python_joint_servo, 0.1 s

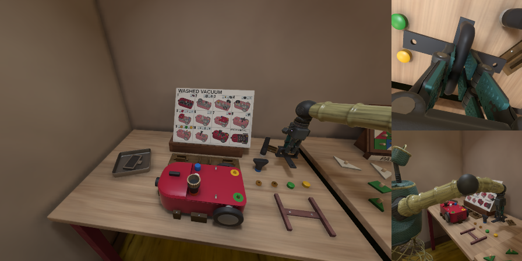R joints 118 36 53 83 -65 -74 -66, 868 -261 141, 1 -1 -100, 98 20 1, 16. Torso joints 589. Base. Camera 136 28 624, 81 28 -52, 33 -94 0
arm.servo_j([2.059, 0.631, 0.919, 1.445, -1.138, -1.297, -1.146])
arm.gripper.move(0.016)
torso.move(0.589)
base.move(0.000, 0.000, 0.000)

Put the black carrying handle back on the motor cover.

arm.servo_j([2.098, 0.627, 0.936, 1.427, -1.111, -1.353, -1.159])
arm.gripper.move(0.010)
